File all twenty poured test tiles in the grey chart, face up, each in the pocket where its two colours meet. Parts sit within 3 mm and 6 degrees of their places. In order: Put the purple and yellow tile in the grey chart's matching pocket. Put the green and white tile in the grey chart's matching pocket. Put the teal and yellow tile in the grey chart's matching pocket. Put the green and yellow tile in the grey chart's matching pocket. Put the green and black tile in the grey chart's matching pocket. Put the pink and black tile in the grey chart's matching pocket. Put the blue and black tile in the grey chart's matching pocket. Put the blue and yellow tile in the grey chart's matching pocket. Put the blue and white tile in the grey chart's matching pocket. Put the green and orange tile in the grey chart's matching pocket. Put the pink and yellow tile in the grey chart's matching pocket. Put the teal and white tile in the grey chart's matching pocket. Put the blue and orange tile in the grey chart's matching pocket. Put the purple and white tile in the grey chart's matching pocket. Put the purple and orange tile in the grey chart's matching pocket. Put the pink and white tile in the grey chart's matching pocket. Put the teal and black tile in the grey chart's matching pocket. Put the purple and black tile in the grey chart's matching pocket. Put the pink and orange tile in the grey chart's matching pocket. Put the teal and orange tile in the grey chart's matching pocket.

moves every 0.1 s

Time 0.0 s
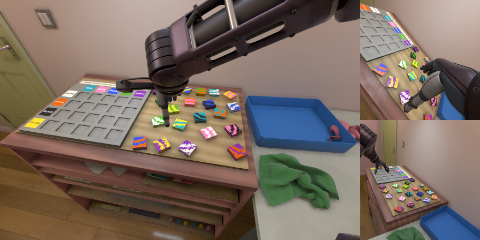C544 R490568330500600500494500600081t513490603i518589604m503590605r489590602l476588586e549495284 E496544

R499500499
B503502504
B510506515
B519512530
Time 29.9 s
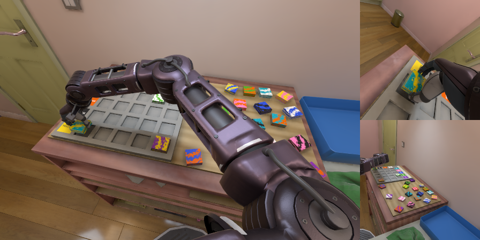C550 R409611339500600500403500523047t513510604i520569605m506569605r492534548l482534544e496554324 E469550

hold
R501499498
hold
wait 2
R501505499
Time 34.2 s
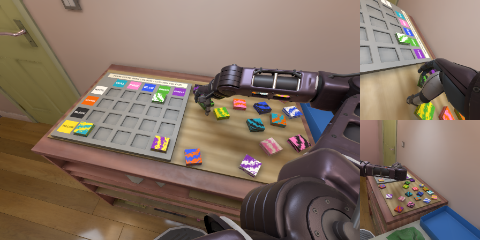C550 R523606357500600500466500594062t513502605i520576605m506576605r492534555l482533550e590553303 E469550

R548508507500512499500
R537509506500510499500
R528509505500507500500
R516508503500505500500
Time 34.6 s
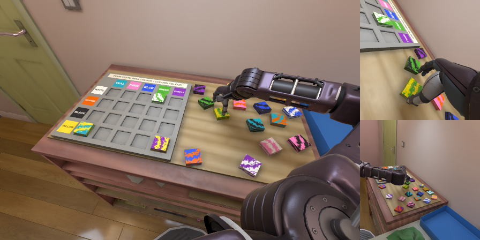C550 R539610360500600500479500598062t513502605i520576605m506576605r492534555l482533550e596555294 E469550

R509508501
R502505500
hold
hold
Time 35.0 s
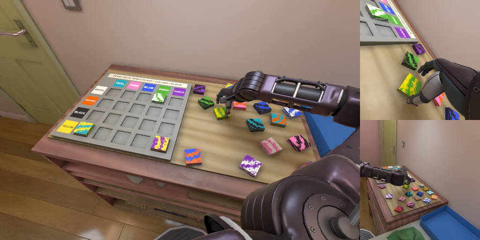C550 R542612360500600500481500598062t513502605i520576605m506576605r492534555l482533550e596555293 E469550

hold
hold
hold
R498499500
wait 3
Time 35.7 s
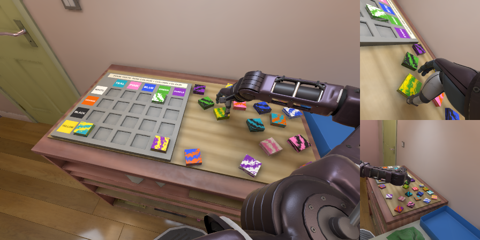C550 R541612360500600500481500598062t513502605i520576605m506576605r492534555l482533550e596555294 E469550

R499507499
R499514500
R499517500
R500514500
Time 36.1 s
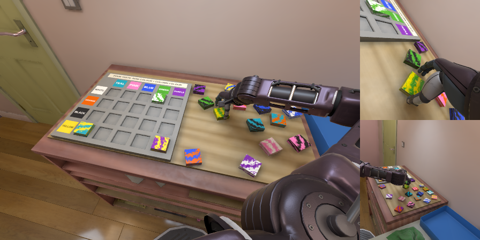C550 R541617360500600500481500598062t513502605i520576605m506576605r492534555l482533550e596555295 E469550

R500508499
hold
R499500499
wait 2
R499500500t500512500i500488500m500488500
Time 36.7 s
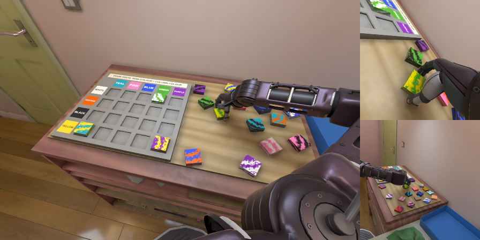C550 R542618360500600500481500598062t513502605i520576605m506576605r492534555l482533550e595555295 E469550

R499501500
Rt500511500i500489500m500488500
R499501499t500502500i499500500m499500500
Rt500509499i499497499m499497499r500500499l500500499
R499500499t501517498i499494499m500494498r500500497l501500498
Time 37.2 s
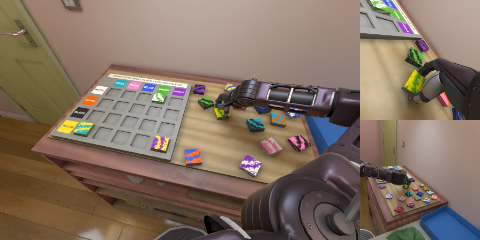C550 R541618360500600500481500598048t513508605i520569605m505569605r492534555l482533549e595555295 E469550

R499497499t501518498i499492499m500491498
R499492500t501519497i499489499m500489498l501501498
R499485500r500500498l501500498
R497478498500499500500r500500498l500500498
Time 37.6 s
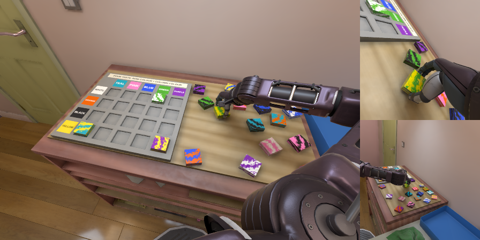C550 R541615360500600500481500598047t513509604i520568605m505568605r492534552l483533547e596555295 E469550

R486475493500495500500r500500498l500500498
R472474488500489500500
R459479483500483500500r500500498l500500498
R452485479500480500500
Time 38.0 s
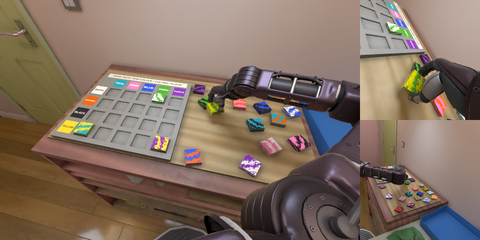C550 R530606356500600500466500594047t513509604i520568605m505568605r492534549l482533545e595554296 E469550

R449491477500478500500
R447493476500478500500r500501498l500501499
R447495477500478500500
R447496477500478500500
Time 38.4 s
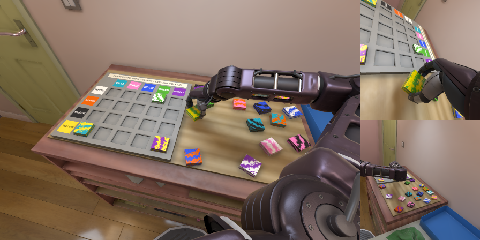C550 R511604347500600500440500580047t513509604i520568605m505568605r492535547l482534543e589553304 E469550

R448498476500478500500
R448500476500478500500r499501499l500501500
R448501477500478500500
R448502477500478500500
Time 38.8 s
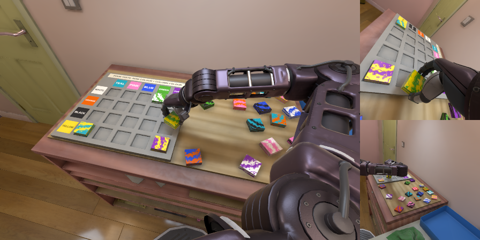C550 R491604339501600501420500559047t513509604i520568605m505568605r491536547l482535543e578552315 E469550

R448504476499478500500
R449505476499479501500
R453506479500481501500
R460508482500483501500
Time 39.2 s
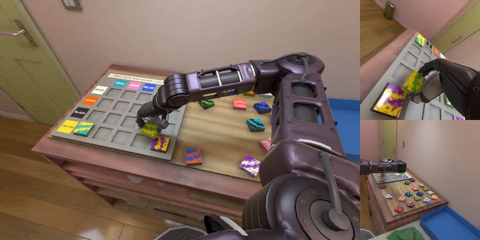C550 R472606330500600500407500536047t513509604i520568605m505568605r491536547l482535543e562553325 E469550

R468510485500486500500
R476510488500489500500
R485510492500493500500
R492508496
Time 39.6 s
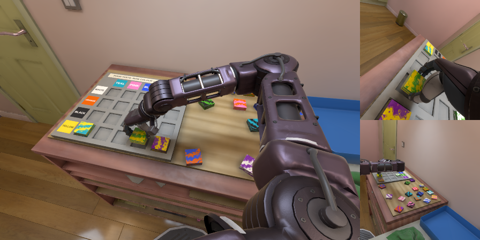C550 R464610327501600500403501523047t513509604i520568605m505568605r491536547l482535543e553555328 E469550

R497505498
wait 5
R500499499
hold
hold
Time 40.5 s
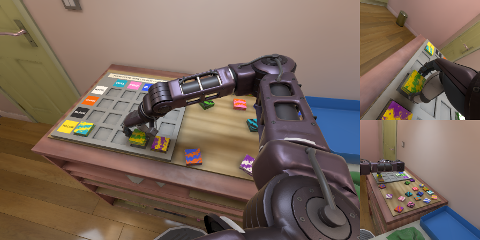C550 R464611326500600500403500523047t513509604i520568605m505568605r491536547l482535543e552555328 E469550

R499505499500499500500
R499510499
R499512499500499500500
R499509499
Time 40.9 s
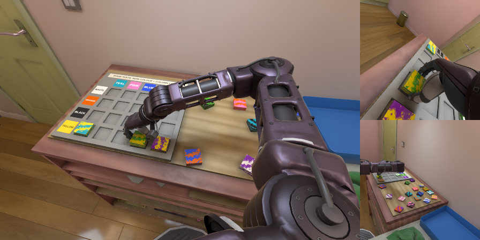C550 R463614326500600500402500522047t513509604i520568605m505568605r491536547l482535543e551557328 E469550

R499507498
R499505498
hold
R500501499
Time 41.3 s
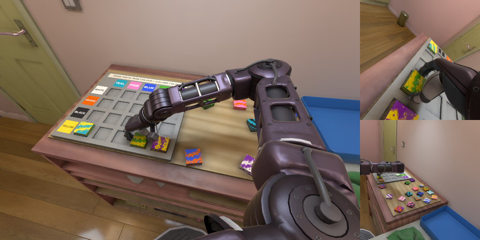C550 R463616326500600500402500522047t513509604i520568605m505568605r491536547l482535543e551558329 E469550

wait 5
Rt500520497i500491499
hold
hold
R499502499t500510499i500495500m500495499
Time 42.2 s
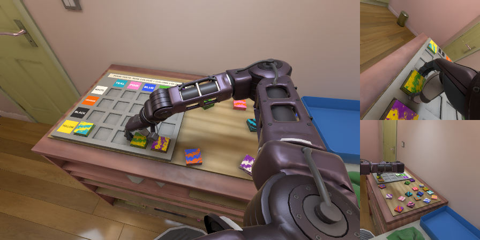C550 R463616326500600500402500522047t512508604i520568605m505568605r491536547l482535543e551558329 E469550

Rt501500500i499500500m500499500
R500503499t500498500i500502500m500502500
R500502499t500497500i500505500m500505500
R500501499t500495500i500508500m500509500r500500501l500500501
R499498499t500494500i500509500m500509500r500497503l500499503
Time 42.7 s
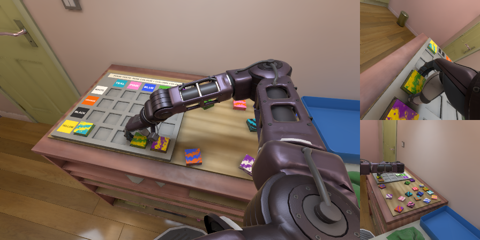C550 R463616326500600500402500522054t512504604i520571605m505571605r491536547l482535543e551558329 E469550

R499491499t500497500i500508500m500508501r500498505l500499502
R501482501t501500500i500503500r500499503l501499504
R511476509501504500500t500501500i500499500m500499500r500500502l500500503
R524476518501509500500t500501500r500501503
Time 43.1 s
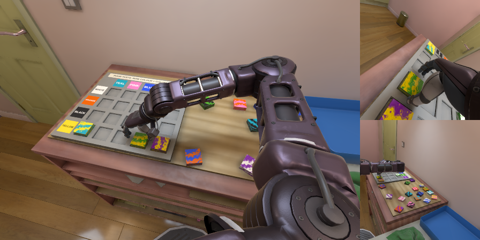C550 R465611327500600500403500523064t513502604i520578605m505579605r491534551l482534547e553556328 E469550

R537481528500515500500i500498500
R545487534500518500500m500499500r500501503l500500501
R547491537500519500500r500500502e540494481
R548495537500519500500l501500501e536496479
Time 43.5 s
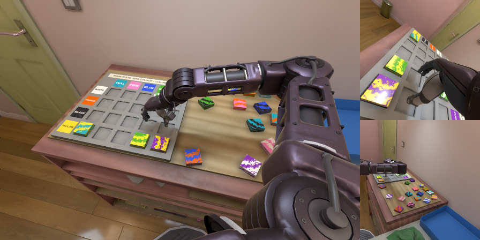C550 R481605340500600500410500544062t513502604i520576605m505576605r491534555l481534549e568553322 E469550

R548497537500519499500r500499501e532498480
R549499537500519499500l501499501e529500480
R549500538501520499500e525500481
R549502538501520500500
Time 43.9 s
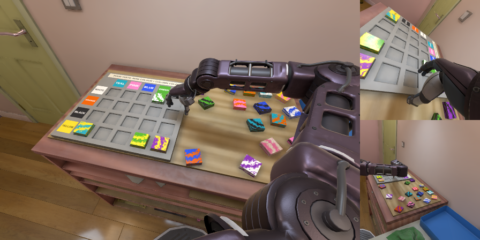C550 R500604354500600500424500565062t513502604i520576605m505576605r491534556l482533550e579553314 E469550

R548504538500519500500
R547506537500519500500
R542507533500517499500
R537509529501515499500
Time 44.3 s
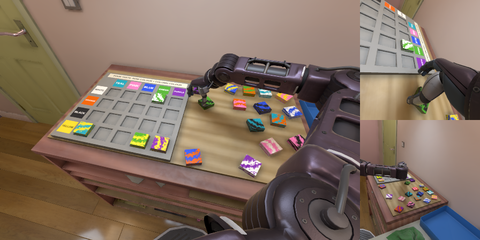C550 R518607368500600500442500582062t513502604i520576605m505576605r491534556l482533550e584553309 E469550

R528510522501511499500
R520511516501509500500
R512510509
R506508505500503500500
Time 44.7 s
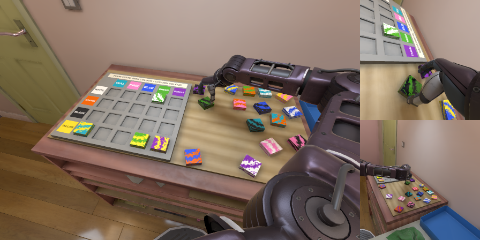C550 R527611375500600500453500588062t513502604i520576605m505576605r491534556l482533550e585554308 E469550

R502505501
hold
hold
hold
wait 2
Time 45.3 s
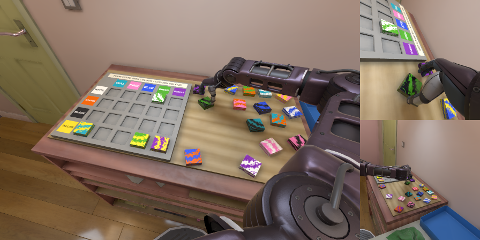C550 R528612376500600500454500589062t513502604i520576605m505576605r491534556l482533550e585555309 E469550

R498499499
hold
hold
R499499500
hold
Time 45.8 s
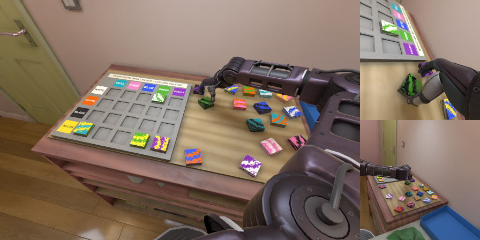C550 R527612376500600500454500589062t513502604i520576605m505576605r491534556l482533550e585555309 E469550

hold
R500506499
R500513499
R500517499
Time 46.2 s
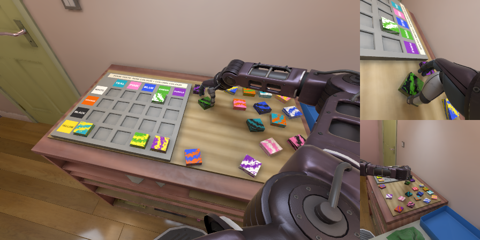C550 R528615376500600500454500589062t513502604i520576605m505576605r491534556l482533550e584555309 E469550

R499514499
R499508499
R499503499
hold
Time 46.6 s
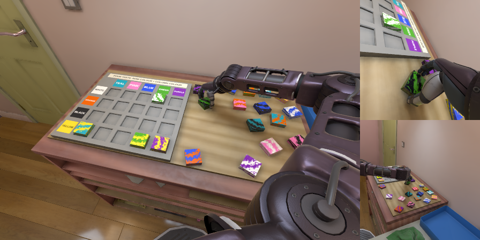C550 R527618376500600500454500589062t513502604i520576605m505576605r491534556l482533550e584556310 E469550

R500500499
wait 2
R500500499t500507500i500494500m500494500
R499501499t500513500i500488500m500488500
Rt500513500i500488500m500488500
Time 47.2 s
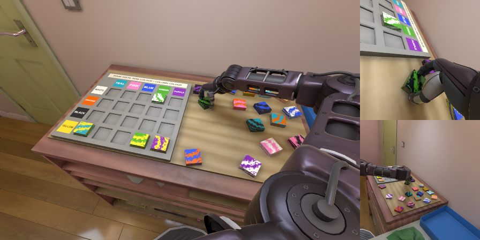C550 R527619376500600500454500589049t513508604i520569605m505569605r491534556l482533550e584556310 E469550

Rt500503500i500491500m500488500
Rt501506500i500498500m500499500r500500499
Rt501515499i499496500m500497499r500500498l500500498
R500497499t502523497i499494499m500495498r500500497
R500492499t502521497m500493498l501500498
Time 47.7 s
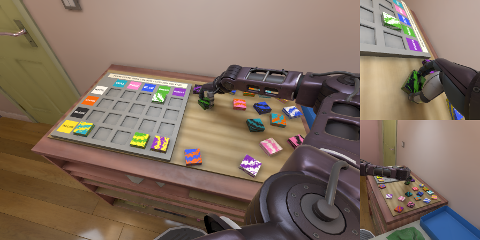C550 R528618376500600500454500589047t513509605i520569606m505569606r491533554l482533548e584556310 E469550

R499485500t501520497i499490499m500490498r500500498l501500498
R497479498500499500500i499489499r500500498
R488474494500496500500r500500498l500500498
R477473487500491500500r500500498l500500498
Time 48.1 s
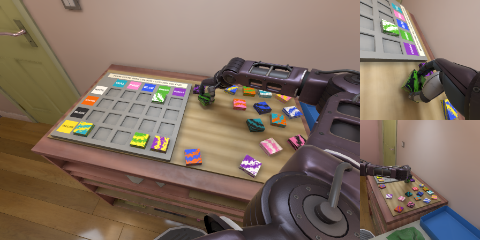C550 R526611375500600500452500588047t513510605i520569605m506569606r492533552l482533546e584555309 E469550

R465478481500486500500
R458484477500483500500r500500498l500501498
R454489475500481500500
R453493475500481500500
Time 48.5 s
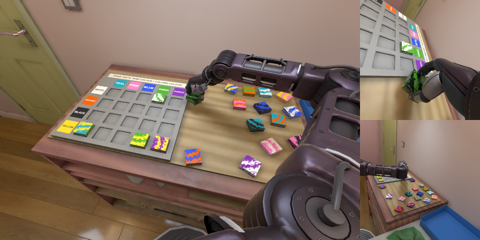C550 R512605368500600500435500576047t513510605i520569605m506569606r492533549l482534544e581554312 E469550

R453496474500481500500r500501499l500501499
R453497474500481500500
R453499474500481500500
R453501475500481500500
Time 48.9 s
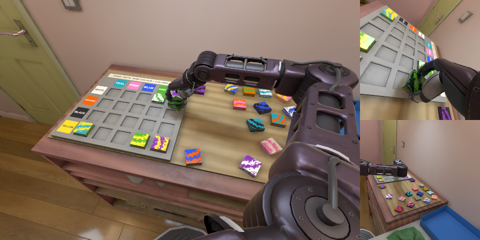C550 R494603358501600500418500557047t513510605i520569605m506569606r492534548l482535543e574554318 E469550

R453503474500481500500m499490498r500501499e472492518
R454505475500481501500e470491517
R459507477500483501500e471494515
R464509479499485500500
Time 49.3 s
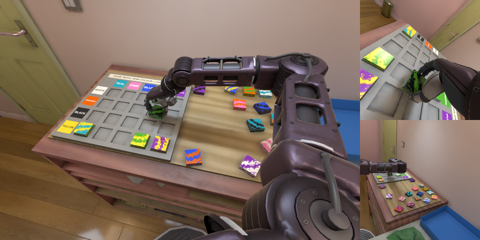C550 R477606349500600500406500535047t513510605i520569605m505569606r492535548l482535543e562553325 E469549

R472509484500489500500
R479511488500491500500
R488511492
R494508495500497500500
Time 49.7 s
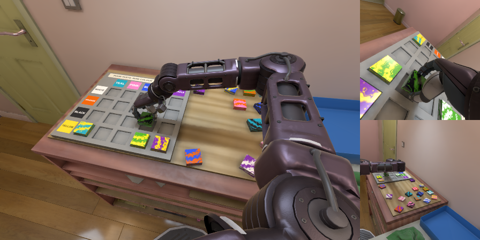C550 R468610345500600500403500523047t513510604i520569605m505569606r492535548l482535543e555554328 E469550

R498504498
hold
hold
hold
R500504499
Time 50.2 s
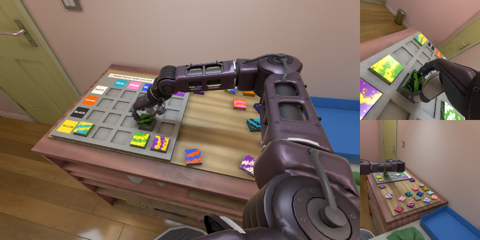C550 R467611344500600500403500522047t513510604i520569605m505569606r492535548l482535543e554555328 E469550

R501509499
R501511499
R500509499
R499506499
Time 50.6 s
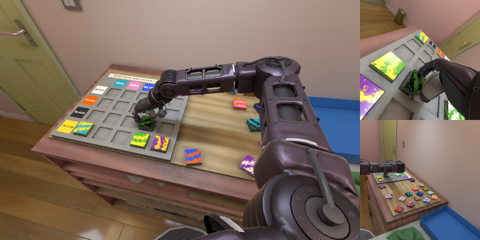C550 R468614345500600500403500523047t513510605i520569605m505569606r492535548l482535543e554556328 E469550

R499504498
hold
R500501498
R500500499
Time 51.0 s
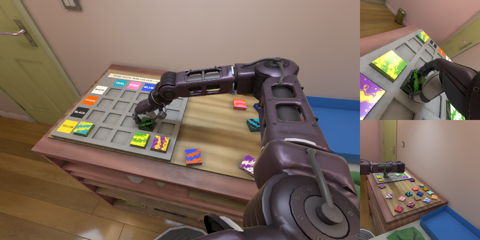C550 R468616344500600500403500523047t513510605i520569605m505569605r492535548l482535543e554557328 E469550

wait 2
R499500499t500510499i500495500m500495499
R499501499t500501500i500499500m500499500
Rt500498500i500502500m500502500
Rt500496500i500504500m500505500
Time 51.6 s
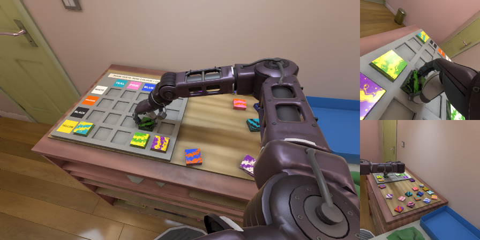C550 R468616345500600500403500523050t513507605i520570606m505570605r492535548l482535543e554557328 E469550

R500500499t500494500i500508500m500508500r500500502l500500501
R500497499i500505500m500508500r500499503l500499503
R499489499t500497500m500507500l500499502
R501481499m500502500r500499505l500499504
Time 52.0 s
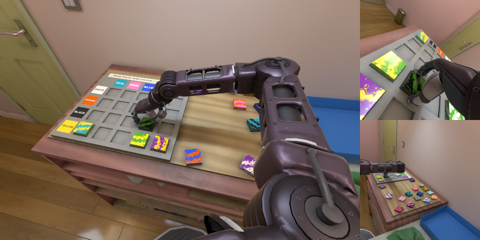C550 R468614344500600500403500523062t513502605i520576606m505578605r492534551l482534545e554557328 E469550

R515478496500503500500m500499500
R532480494500507500500m500498500
R547484492500510500500m500498500r500500502l501499502
R555488491500511500500l501499502
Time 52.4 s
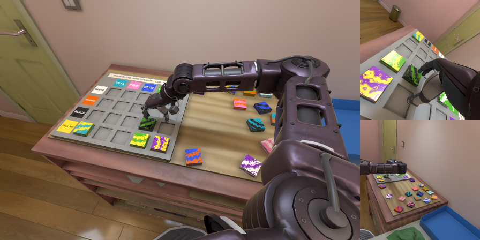C550 R481607342500600500405500532062t513502605i520576606m505576605r492533555l482533549e565554323 E469550

R558492491500512500500l500500501
R559494491500512500500l500500501
R559496490500512499500
R559497490500512499500
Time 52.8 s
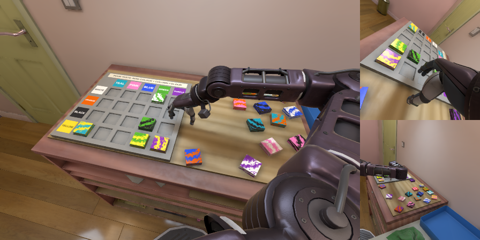C550 R503604339500600500411500546062t513502605i520576606m505576605r492533555l482533550e584553309 E469550

R559498490500512499500
R559498491499512500500
R559499491499512500500
R559499491500512500500
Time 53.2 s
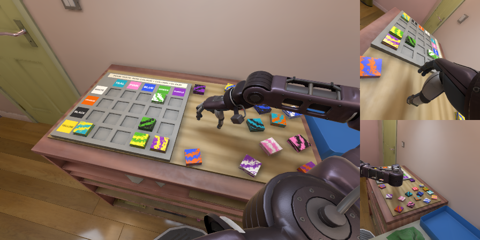C550 R526604336499600500420499560062t513502605i520576606m505576605r492533555l482533550e599553288 E469550

R558500491500512499500
R558500492500512499500
R559501492499512499500
R559501492500512500500
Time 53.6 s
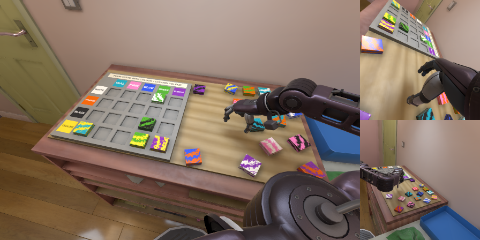C550 R549604332500600500431500572062t513502605i520576606m505576605r492533555l482533550e606551267 E469550

R559502492500512500500
R559503491500512499500
R559504491500512499500
R558504492500512499500
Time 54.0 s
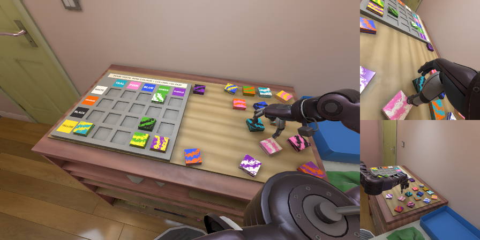C550 R572605329500600501443499582062t513502605i520576606m505576605r492533555l482533550e607549250 E469550

R558505492500512500500
R557506493499512500500
R551507493499511500500
R545508494500509499500e497531488
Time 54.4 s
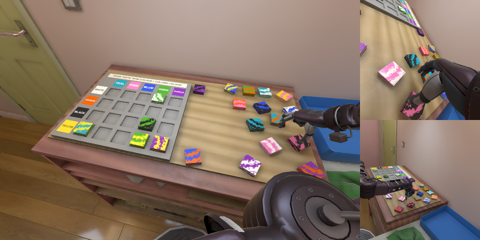C550 R594608326499600500456500590062t513502605i520576606m505576605r492533555l482533550e606551241 E469550

R534508495500507499500e497532490
R525509497500506499500
R516508498
R508507499500502499500
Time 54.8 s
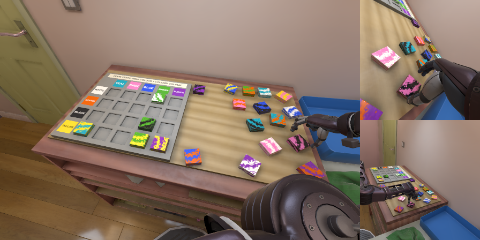C550 R603611324500600500462500593062t513502605i520576606m505576605r492533555l482533550e605560239 E469550

R502504500
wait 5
R498499501
hold
hold
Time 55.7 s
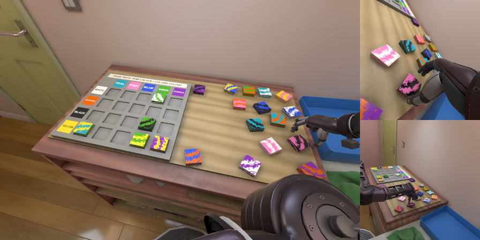C550 R604612324500600500463500593062t513502605i520576606m505576605r492533555l482533550e605560239 E469550

R498500501
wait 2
R499507500
R499514500
R499517500
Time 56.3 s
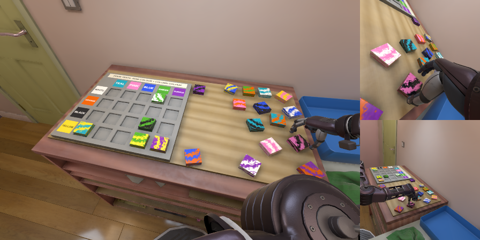C550 R604615325500600500463500593062t513502605i520576606m505576605r492533555l482533550e605561239 E469550

R499514500
hold
R498503500
hold
